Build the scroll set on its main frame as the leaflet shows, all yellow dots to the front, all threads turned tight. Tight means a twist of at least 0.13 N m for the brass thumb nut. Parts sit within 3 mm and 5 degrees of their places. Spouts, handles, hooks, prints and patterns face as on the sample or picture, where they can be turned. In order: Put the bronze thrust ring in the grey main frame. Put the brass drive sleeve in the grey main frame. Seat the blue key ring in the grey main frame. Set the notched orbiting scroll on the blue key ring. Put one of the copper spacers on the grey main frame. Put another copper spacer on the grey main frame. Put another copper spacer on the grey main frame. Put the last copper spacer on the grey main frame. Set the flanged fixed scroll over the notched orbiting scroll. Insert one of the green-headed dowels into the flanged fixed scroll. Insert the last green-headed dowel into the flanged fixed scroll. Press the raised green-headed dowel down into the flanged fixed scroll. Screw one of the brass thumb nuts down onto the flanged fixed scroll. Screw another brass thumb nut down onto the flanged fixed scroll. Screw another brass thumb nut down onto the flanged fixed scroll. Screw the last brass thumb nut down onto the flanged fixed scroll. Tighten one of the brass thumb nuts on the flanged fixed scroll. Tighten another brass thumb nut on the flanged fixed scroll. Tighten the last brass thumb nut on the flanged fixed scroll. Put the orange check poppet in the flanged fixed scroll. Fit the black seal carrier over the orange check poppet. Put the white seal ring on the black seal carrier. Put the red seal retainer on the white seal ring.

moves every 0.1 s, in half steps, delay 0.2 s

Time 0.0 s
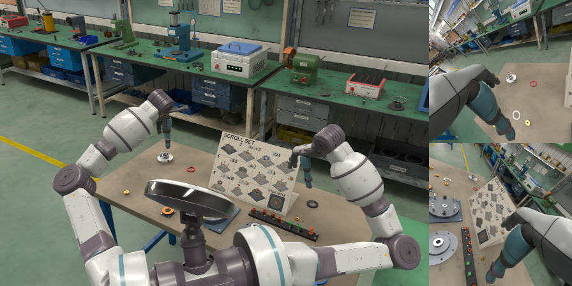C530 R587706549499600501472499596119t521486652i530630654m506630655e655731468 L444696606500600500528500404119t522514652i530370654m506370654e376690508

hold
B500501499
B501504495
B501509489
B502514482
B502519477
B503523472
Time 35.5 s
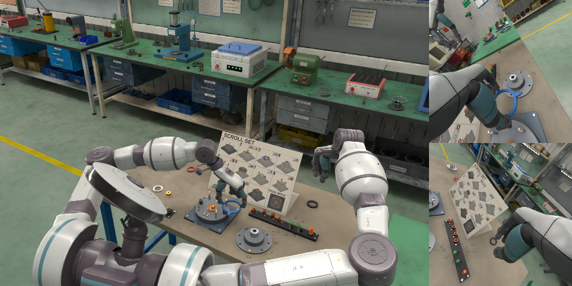C530 R608706546500600500490500600021t522537654i534579655m509579655e602681412 L516742549500600499404501529054t522492653i521390654m508445579e381705566

L439514557e445516494
L457534539e463524496
L478556521e476530497
L493560507e485528498
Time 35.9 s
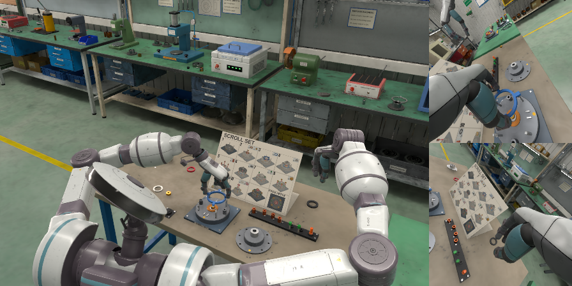C530 R608706546500600500490500600021t522537654i534579655m509579655e602681412 L500743564500600499404500528054t522492653i521390654m508445579e365709565

L499548502
L501530498
L500514500
hold
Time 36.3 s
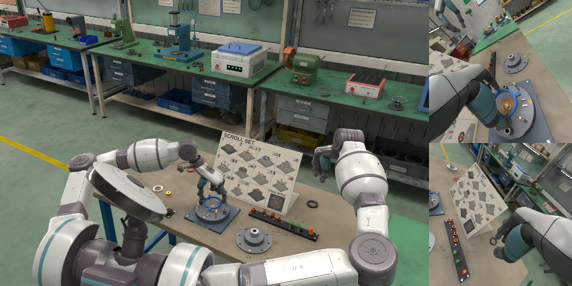C530 R608706546500600500490500600021t522537654i534579655m509579655e602680412 L498753566499600499404500528054t522492653i521390654m508445579e363713564

hold
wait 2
L500502500
L500506500
L500508500
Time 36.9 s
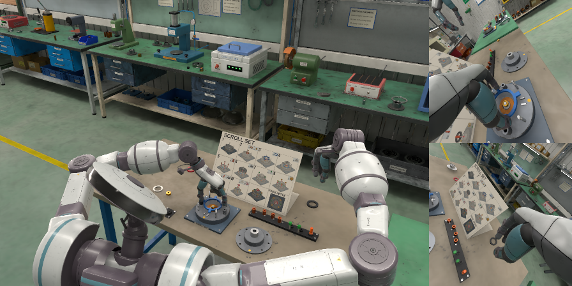C530 R608706546500600500490500600021t522537654i534579655m509579655e602680412 L498754566499600499404500528054t522492653i521390654m508445579e363714564

L500508500
L500510500499500497500
L498510499
L498510499
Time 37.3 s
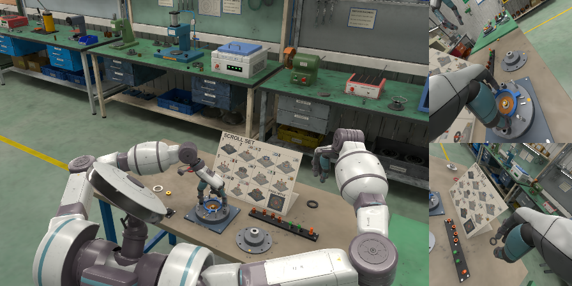C530 R608706546500600500490500600021t522537654i534579655m509579655e602680412 L498756566499600499404500528054t522492653i521390654m508445579e363714564

L500506500
L500506500
hold
hold
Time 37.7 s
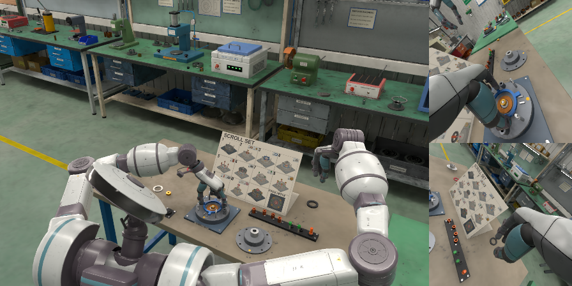C530 R608706546500600500490500600021t522537654i534579655m509579655e602680412 L498758566501600499404501528054t522492653i521390654m508445579e362716564

L500500500t499493500i501507501m500499500
Lt500498500i501502500
Lt500501500i500499500m500501500
L500500500m500501500
L500498500t500501500
L500494500t500501500i500499500
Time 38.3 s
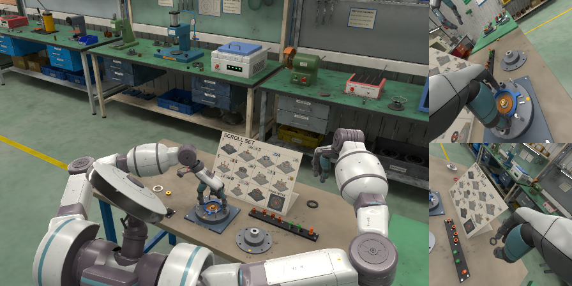C530 R608706546500600500490500600021t522537654i534579655m509579655e602680412 L498757566500600499404501528056t521493653i521388654m508445579e362716564

L500488500t500503500i500497500
L500484500t500504500i500496500
L500484500i500498500m500500503
L500488500i500501500m500500507
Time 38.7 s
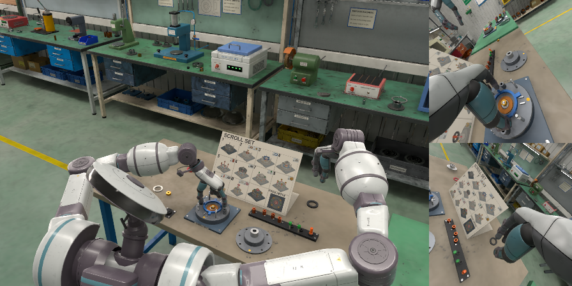C530 R608706546500600500490500600021t522537654i534579655m509579655e602680412 L498756566500600499404501528059t521495653i521386654m508445579e362716564

Lm500500510
Lm500501509
Lm500500506
Lm500500504
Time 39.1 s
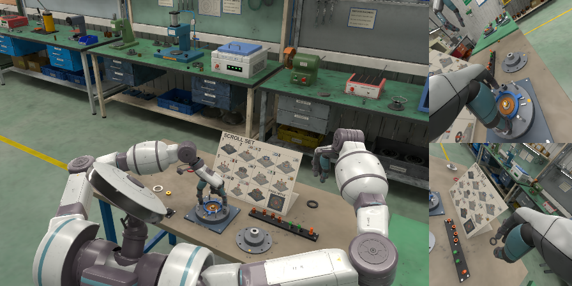C530 R608706546500600500490500600021t522537654i534579655m509579655e602680412 L498754566500600499404501528061t521498653i521386654m508446589e363715564

hold
hold
hold
hold
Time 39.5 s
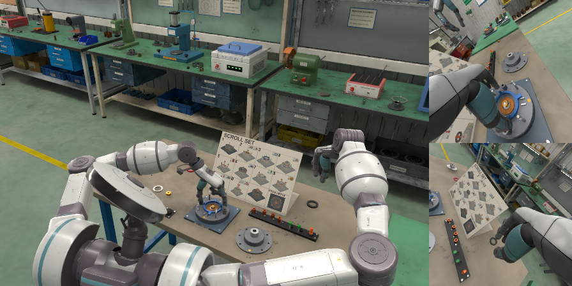C530 R608706546500600500490500600021t522537654i534579655m509579655e602680412 L498754566500600499404501528061t521498653i521386654m508446592e363715564

hold
L500500500500496500500t500498500i500502500
L500500500500490500500t500495500i500506500e496488500
L500500500500484500500t500491500i500509500e489484498
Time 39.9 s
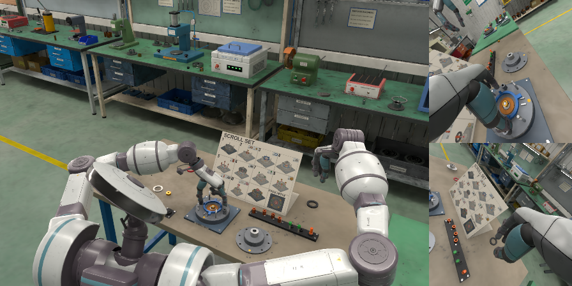C530 R608706546500600500490500600021t522537654i534579655m509579655e602680412 L498754566500600499404501527061t521497653i521387654m508446593e363715564

L501500498500478500500t500489500i500510500
L501498498500474500500t500489500i500511500
L500498500500472500500t500496500i500506500
L500500500500472500500t500497500i500505500
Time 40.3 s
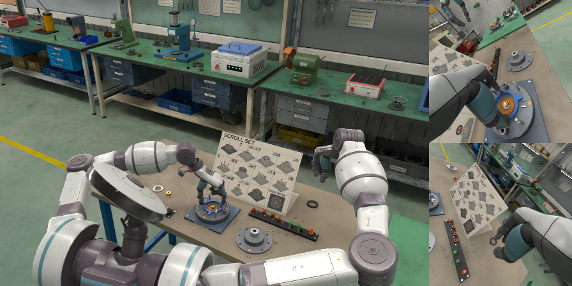C530 R608706546500600500490500600021t522537654i534579655m509579655e602680412 L498754565500600499401501516046t521488653i521397654m508446593e361712564

L500500500500472500500t500497500i500502500
L500500500502474501500t500498500i500503500e494480499
L502498501502478501500t501488499i502513499m500500497
L501500498500484500500t500499500i501500500m500499500
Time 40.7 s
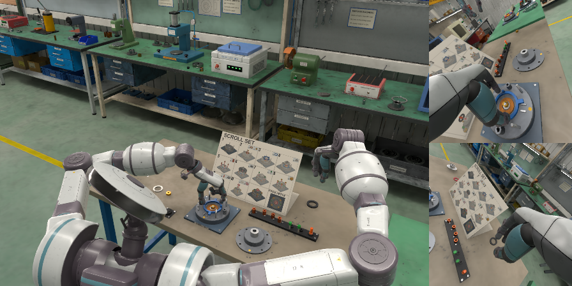C530 R608706546500600500490500600021t522537654i534579655m509579655e602680412 L498754566500600499400500496038t521483653i521403654m508446593e359710564

L501500498500490500500i500497500m500500501
hold
L500502500m500500501
L500508500
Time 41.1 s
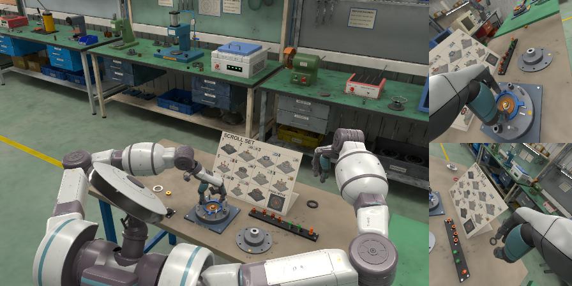C530 R608706546500600500490500600021t522537654i534579655m509579655e602680412 L498754565500600499401500485035t521481653i522404654m508446593e358707563

L500514500
L500516500500502500500
L499514502501506498500
L499510502501512498500
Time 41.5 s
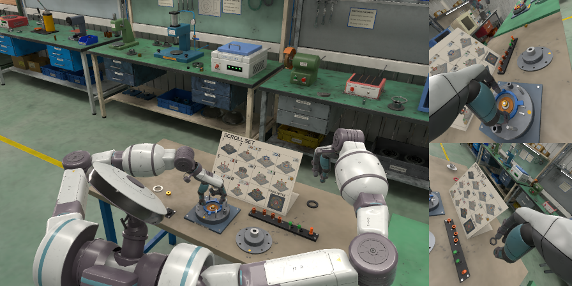C530 R608706546500600500490500600021t522537654i534579655m509579655e602681412 L498756565500600499401500485036t521481653i522403654m508446593e358708563

L500506500500518500500
L501502498500522500500e506504501
L502500501500526500500
L502500501500528500500
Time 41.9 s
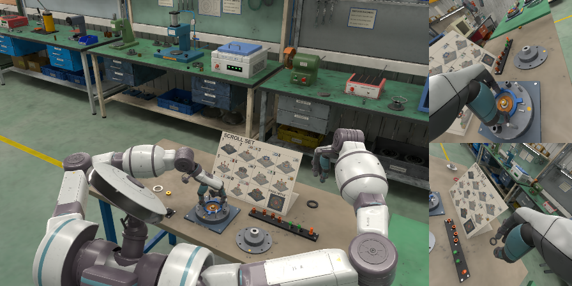C530 R608706546500600500490500600021t522537654i534579655m509579655e602681412 L498757566500600500400500495037t521481653i522403654m508446593e358710563

L499500502500528500500
L500500500500524500500
L500500500500520500500
L501500498499512502500
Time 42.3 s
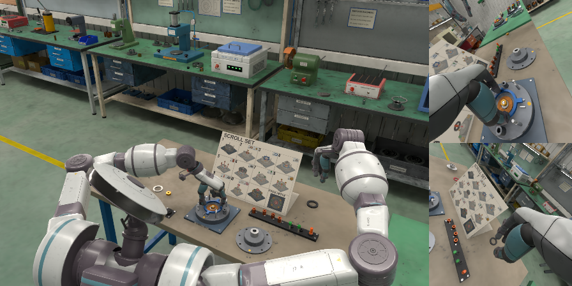C530 R608706546500600500490500600021t522537654i534579655m509579655e602681412 L498757566501600500401501514037t522481653i522403654m508446593e360712564

L500500500499506502500
hold
hold
hold
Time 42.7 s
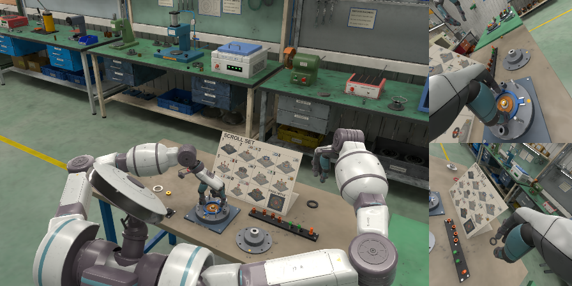C530 R608706546500600500490500600021t522537654i534579655m509579655e602681412 L498757566500600500402500522037t521481653i522403654m508446593e362714564

L500492500
L500480500
L500464500e500476500
L501454498e500472500
L501458498e504478500
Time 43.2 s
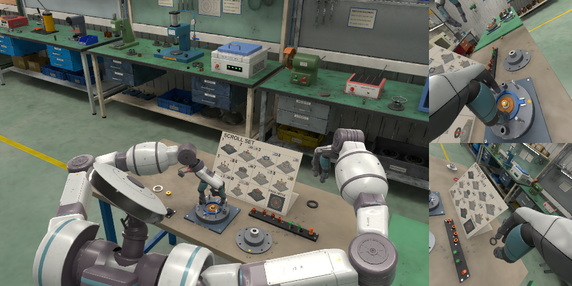C530 R608706546500600500490500600021t522537654i534579655m509579655e602681412 L498755566500600500402500522037t521481653i522403654m508446593e362714564

L500472500e504488500
L499486502e500494500
Le500498500
hold
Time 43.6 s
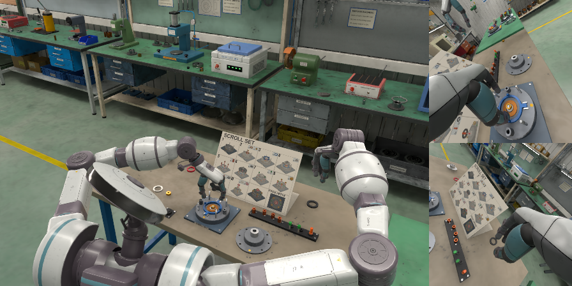C530 R608706546500600500490500600021t522537654i534579655m509579655e602681412 L498747566500600500402500522037t521481653i522403654m508446593e362709564

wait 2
Li500498501m500500501
Lt500508501i502490502m499499514
Lt500519502i505481502m498488538
Lt500526500i509475499m499453555
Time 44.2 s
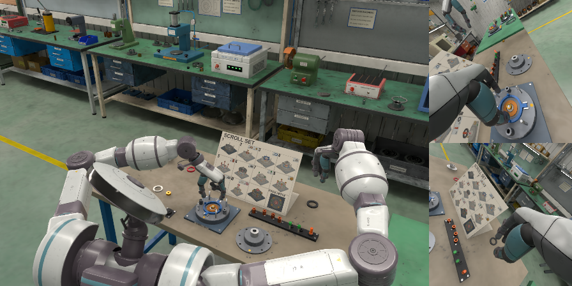C530 R608706546500600500490500600021t522537654i534579655m509579655e602681412 L498747566500600500402500522040t521483653i522400655m508446596e362709564

Lt500523497i508479497m501428545
Lt500515497i507487498m502447524
Li504493499m502469503
Lm501487499
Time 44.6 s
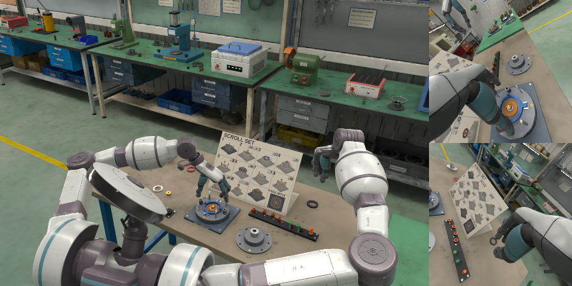C530 R608706546500600500490500600021t522537654i534579655m509579655e602681412 L498747566500600500402500522112t521510653i531373654m508383655e362709564

hold
hold
hold
hold
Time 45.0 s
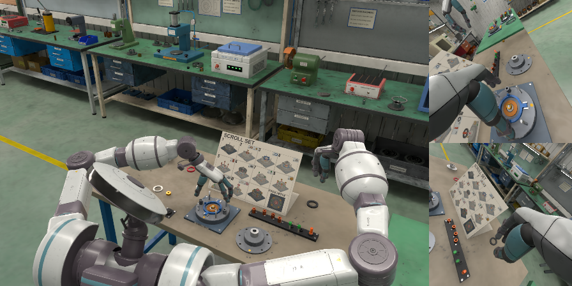C530 R608706546500600500490500600021t522537654i534579655m509579655e602681412 L498747566500600500402500522119t521514652i533372654m509370654e362709564

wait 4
L498496508500498500500t500493501i500502500m500503500
L490490520500494500500t500490501i500506500m500506500
L476488544500488500500t500488501i500508500m500509500
L462490566500482500500t500489500i500508499m500510500e465492492
L449494586500478500500t500489500i500508499m500511500e457492490
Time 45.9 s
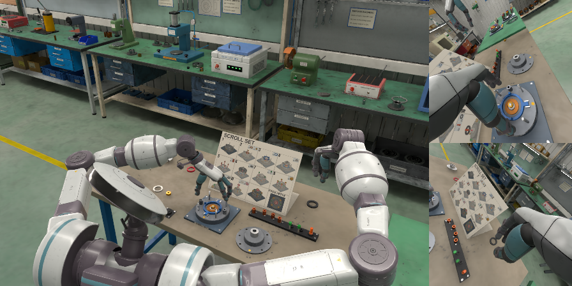C530 R608706546500600500490500600021t522537654i534579655m509579655e602681412 L496746570500600500402500518107t522504653i533379655m509376654e360708564

L445496598500474500500t500489500i500509500m500511500e455494489
L442498603500474500500t500489500i501510500m500511500e460496489
L442498603500474500500t500488500i501511500m500511500e464496490
L442496603500472500500t500488500i500511500m500511500
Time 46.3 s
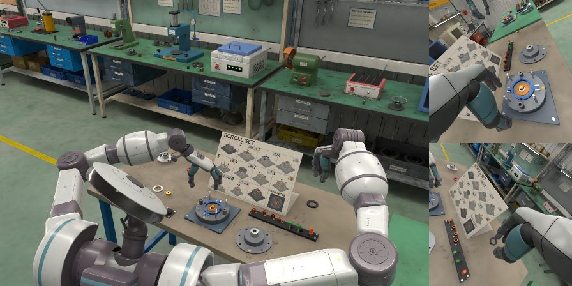C530 R608706546500600500490500600021t522537654i534579655m509579655e602680412 L487745586500600499400500503084t522492653i533388655m509388654e354707562

L443498601502472501500t500491500i500511500m500511500
L443498601502474501500t500499500i500502500m500501500
L445498602503474499500t501489499i499507500m500506499e483494494
L443500604503472499500t500501500i500502500m500502500e483494494
